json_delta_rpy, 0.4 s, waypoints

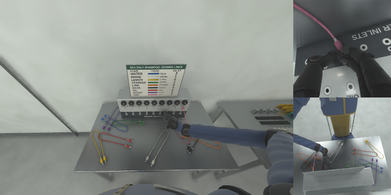R 740 -225 937, 79 -3 -61, 23 94 25, 0, tips 0 -12 175, 15 7 177, -15 2 173. Base. Camera 136 -8 1748, 73 -1 -68, -1 -100 0

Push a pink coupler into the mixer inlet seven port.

{"arm": {"position": {"x": 11.0, "y": -2.5, "z": -0.1}, "rotation": {"roll": 0.1, "pitch": -0.1, "yaw": -0.2}, "thumb": {"thumb_x": 0.0, "thumb_y": 1.4, "thumb_z": -0.7}, "index": {"index_x": 0.0, "index_y": 0.4, "index_z": -0.1}, "middle": {"middle_x": 0.0, "middle_y": 6.1, "middle_z": 4.4}}, "base": {"forward": 0.1, "left": 0.0, "turn_left": 0.0}}
